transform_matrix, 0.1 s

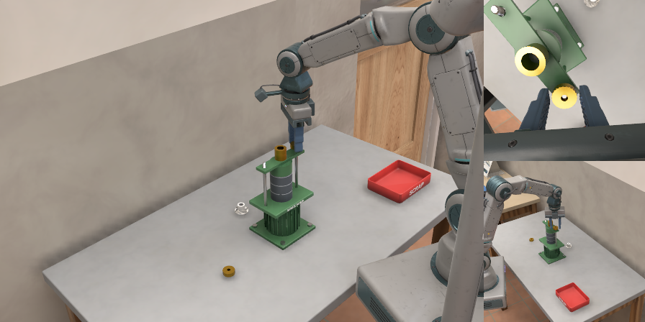R 487 221 1027, 0 0 -100, 99 -13 0, 37. Camera -646 733 1719, 82 -26 -51, -34 -94 -6
matrix: 0.131 0.991 0.001 0.487 0.991 -0.131 0.004 0.221 0.004 0.001 -1.000 1.027; gripper: 0.037

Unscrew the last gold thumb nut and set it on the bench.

matrix: 0.616 0.788 -0.005 0.487 0.788 -0.616 0.005 0.221 0.001 -0.007 -1.000 1.027
